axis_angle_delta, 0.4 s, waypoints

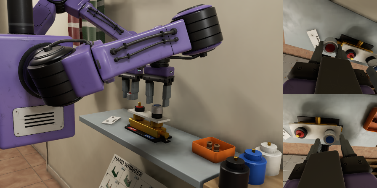R 464 -55 131, 0 0 -100, 32 -95 0, 56. L 470 134 114, 0 0 -100, 23 -97 -1, 39. Base. Camera -95 -771 347, 55 81 -21, 83 -56 3

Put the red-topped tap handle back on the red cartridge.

right position: -2.7 -5.9 4.8; rotation: -0.01 -0.02 -1.00 12.8; gripper: 9.4
left position: -1.7 -8.1 2.6; rotation: -0.05 -0.03 1.00 4.3; gripper: 0.0
base: 0.0 0.0 0.0
